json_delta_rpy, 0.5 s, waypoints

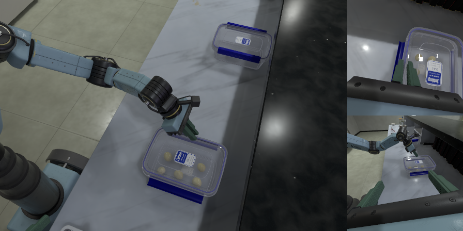R 464 -140 291, 13 91 -39, 98 -6 20, 110. L 627 264 112, 59 -1 -81, -3 -100 -1, 10. Camera 692 -174 879, -16 53 -83, 95 32 2

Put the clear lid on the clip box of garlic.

{"right": {"position": {"x": 0.0, "y": 0.0, "z": 0.1}}, "left": {"position": {"x": -1.4, "y": 0.7, "z": -11.3}, "rotation": {"roll": -0.3, "pitch": 0.4, "yaw": 0.5}, "grip": 0.00}}
